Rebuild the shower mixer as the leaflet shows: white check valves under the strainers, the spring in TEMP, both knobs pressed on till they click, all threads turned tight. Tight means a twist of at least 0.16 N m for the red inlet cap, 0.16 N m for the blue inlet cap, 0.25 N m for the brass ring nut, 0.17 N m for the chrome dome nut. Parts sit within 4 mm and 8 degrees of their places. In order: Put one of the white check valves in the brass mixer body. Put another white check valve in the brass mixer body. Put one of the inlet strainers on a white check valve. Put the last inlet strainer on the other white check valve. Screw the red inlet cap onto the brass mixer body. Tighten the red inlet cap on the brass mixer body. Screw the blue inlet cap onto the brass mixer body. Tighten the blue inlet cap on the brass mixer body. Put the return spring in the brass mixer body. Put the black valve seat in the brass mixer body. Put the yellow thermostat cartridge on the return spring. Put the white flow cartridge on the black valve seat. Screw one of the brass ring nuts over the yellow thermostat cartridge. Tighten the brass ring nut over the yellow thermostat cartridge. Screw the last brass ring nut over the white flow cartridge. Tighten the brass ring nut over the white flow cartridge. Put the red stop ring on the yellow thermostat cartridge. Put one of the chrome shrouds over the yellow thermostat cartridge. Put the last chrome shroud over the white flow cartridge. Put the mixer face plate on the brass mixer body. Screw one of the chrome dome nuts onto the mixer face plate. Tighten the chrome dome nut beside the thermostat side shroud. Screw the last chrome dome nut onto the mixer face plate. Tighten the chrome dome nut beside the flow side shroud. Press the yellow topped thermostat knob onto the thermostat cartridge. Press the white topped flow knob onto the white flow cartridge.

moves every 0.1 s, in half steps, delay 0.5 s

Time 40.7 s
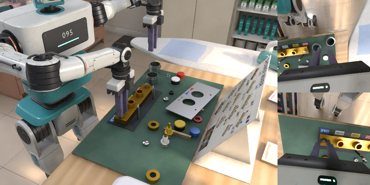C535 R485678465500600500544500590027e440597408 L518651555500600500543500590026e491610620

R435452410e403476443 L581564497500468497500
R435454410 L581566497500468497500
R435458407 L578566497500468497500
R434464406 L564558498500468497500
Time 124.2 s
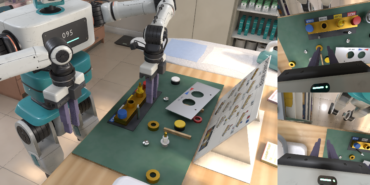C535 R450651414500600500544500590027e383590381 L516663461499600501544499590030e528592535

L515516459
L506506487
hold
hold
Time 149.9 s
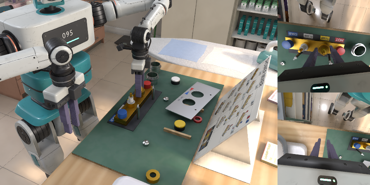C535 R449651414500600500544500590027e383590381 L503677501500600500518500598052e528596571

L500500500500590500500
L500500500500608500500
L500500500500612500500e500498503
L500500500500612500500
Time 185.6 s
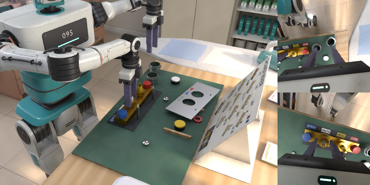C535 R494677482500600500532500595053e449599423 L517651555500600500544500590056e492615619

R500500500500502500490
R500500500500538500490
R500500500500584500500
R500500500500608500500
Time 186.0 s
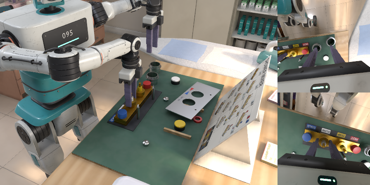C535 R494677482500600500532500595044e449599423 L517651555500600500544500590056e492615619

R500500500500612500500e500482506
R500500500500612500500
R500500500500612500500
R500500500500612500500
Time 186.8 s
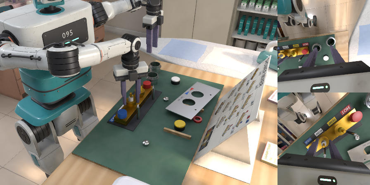C535 R494677482500600500600500508044e449595424 L517651555500600500544500590056e492615619

R500500500500612500500
R500500500500612500500
R500500500500612500500e498474511
R500500500500614500500
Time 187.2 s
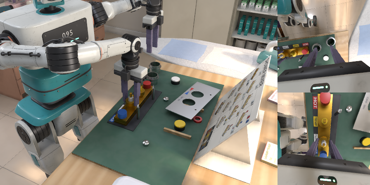C535 R494677482500600501571501430044e449592424 L517651555500600500544500590056e492615619

R500500500500614500500
R500500500500612500500
R500500500500612500500
R500500500500612500500
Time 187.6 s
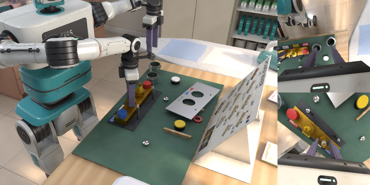C535 R494677482500600501494501400044e449588426 L517651555500600500544500590056e492615619

R500500500500612500500
R500500500500612500500
R500500500500610500500
R500500500500574500500
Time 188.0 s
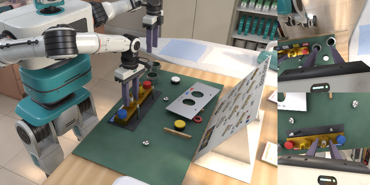C535 R494677482500600500420501440044e448583428 L517651555500600500544500590056e492615618

R500500500500530500500
hold
hold
R500500500500500500510
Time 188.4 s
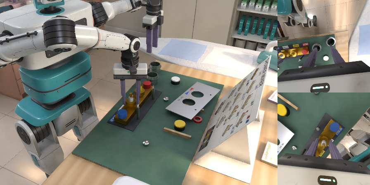C535 R494677482500600500402500520044e447578432 L517651555500600500544500590056e492615618

R500500500500500500509
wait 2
R500500500500496500500
R500500500500460500500
R501500499500416500500
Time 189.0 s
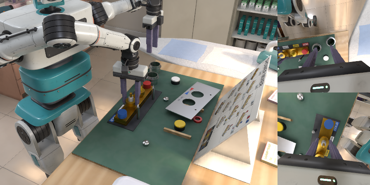C535 R494677482500600500406500533044e447577433 L517651555500600500544500590056e492615618

R500500500500394500500
R500500500500388500500
R500500500500388500500
R500500500500388500500
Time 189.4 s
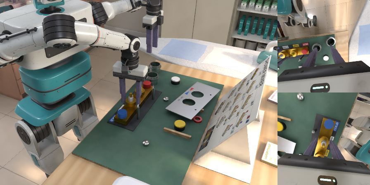C535 R494677483500600500404500528053e447578432 L517651555500600500544500590056e492615619

R500500500499388499500
R500500500499388499500
R500500500500388500500
R500500500500388500500
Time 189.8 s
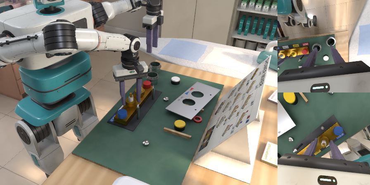C535 R494677482500600500413500451053e448584428 L517651555500600500544500590056e492615619

R500502500500388500500
R500500500499386501500
R500500500500386500500
R499500501500388500500e500510494
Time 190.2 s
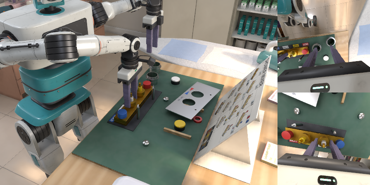C535 R494677482500600500480500402053e449588426 L517651555500600500544500590056e492615619

R500500500500388500500
R501500501500388500500
R500502500499388501500
R500500500499388501500
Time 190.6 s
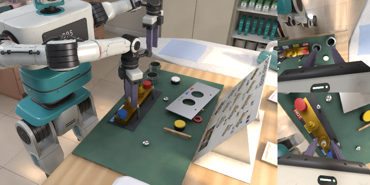C535 R494677482500600500562500421053e449593424 L517651555500600500544500590056e492615619

R500500500500388500500
R500500500500388500500
R500500500500388500500
R500500500500390500500
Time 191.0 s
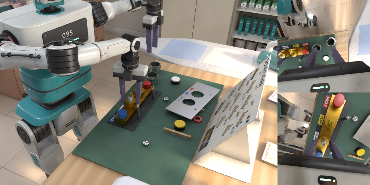C535 R494677482500600500600500495053e449596423 L517651555500600500544500590056e492615619

R500500500499426501500
R500500500499472501500
hold
R500500500500500500500
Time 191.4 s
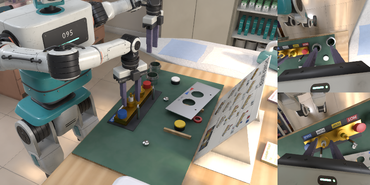C535 R494677483500600500570500572053e449598423 L517651555500600500544500590056e492615619

hold
R500500500500500500460
R500500500500500500460
R499500499500500500460
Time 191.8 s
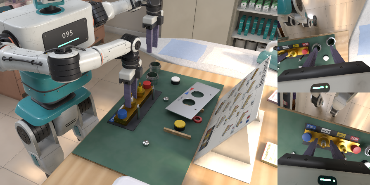C535 R494677482500600500532500595053e450599423 L517651555500600500544500590056e492615619

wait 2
R501500499500500500490
R501500499500504500490
R500500500500536500490
R500500500500578500500
R500500500500600500500e499486501
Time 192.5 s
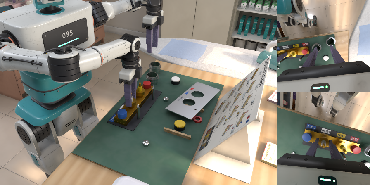C535 R494677482500600500532500595044e449599423 L517651555500600500544500590056e492615619

R501500499500604500500
R501500499500606500500
R501500499499606499500
R500500500499606499500
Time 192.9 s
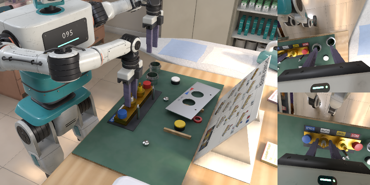C535 R494677482500600500558500581044e449599423 L517651555500600500544500590056e492615619

R500500500499606499500
R500500500499606499500e497482503
R500500500499604499500
R500500500499604499500
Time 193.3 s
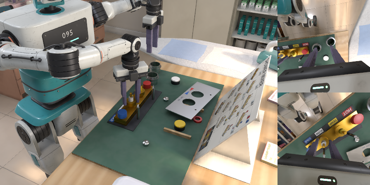C535 R494677483500600500599500515044e449596423 L517651555500600500544500590056e492615619

R500500500499606499500
R500500500499606499500
R500500500499606499500e499478510
R500500500499606499500
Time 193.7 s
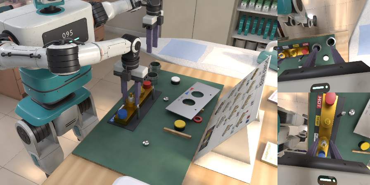C535 R494677483500600501579501439044e449593424 L517651555500600500544500590056e492615619

R500500500500604500500
R500500500499604501500
R500500500499606501500
R500500500500606500500
